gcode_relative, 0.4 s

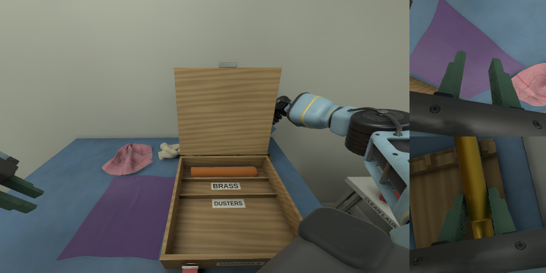R 598 -516 54, 28 50 -82, 88 -48 0, 27. L 553 238 153, 0 -26 -97, 100 -1 0, 30. Base. Head -28 35. Camera 202 -42 461, 72 -38 -57, -47 -88 0

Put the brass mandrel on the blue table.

T1 G91 G1 X-0.5 Y-1.0 Z8.1 A0.0 B0.0 C0.0 S0.5
